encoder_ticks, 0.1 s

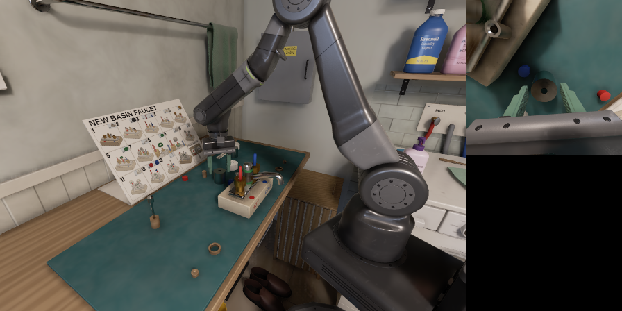R joints -29 40 89 0 52 49, 520 180 61, 0 0 -100, 34 94 0, 55. Torso joints 485. Base. Camera -89 521 441, 76 -50 -42, -55 -83 0
1719,2501,3056,2046,2635,2604,55,485,0,0,2048

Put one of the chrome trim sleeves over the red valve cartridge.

1718,2515,3062,2046,2614,2605,55,485,0,0,2048
